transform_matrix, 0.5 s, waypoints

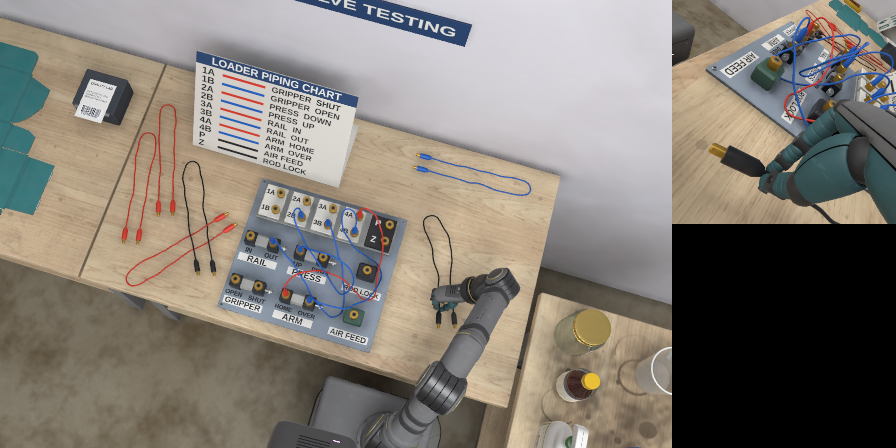R 404 -32 80, -21 0 -98, 0 100 0, 0, tips 13 32 105, 14 45 106, 5 37 56. Base. Camera -15 140 1957, 28 7 -96, 29 -96 2
matrix: -0.978 0.004 -0.210 0.404 0.003 1.000 0.004 -0.032 0.210 0.003 -0.978 0.080; gripper: 0.000; thumb: 0.013 0.032 0.105; index: 0.014 0.045 0.106; middle: 0.005 0.037 0.056
base: 0.000 0.000 0.000

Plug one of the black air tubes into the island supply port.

matrix: -0.978 0.004 -0.210 0.405 0.004 1.000 0.004 -0.032 0.210 0.003 -0.978 0.080; thumb: 0.013 0.039 0.103; index: 0.015 0.038 0.104
base: -0.021 0.001 0.000
